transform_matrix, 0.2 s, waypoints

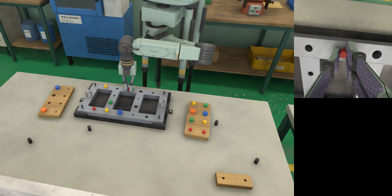R 538 -7 58, 1 0 -100, -39 92 0, 11. Base. Camera 1337 519 806, -67 -35 -66, -47 88 1
matrix: -0.920 -0.391 0.006 0.538 -0.391 0.920 0.000 -0.007 -0.005 -0.002 -1.000 0.058; gripper: 0.011
base: 0.000 0.000 0.000

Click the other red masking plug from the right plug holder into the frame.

matrix: -0.921 -0.390 0.001 0.538 -0.390 0.921 0.000 -0.007 -0.001 0.000 -1.000 0.046; gripper: 0.000
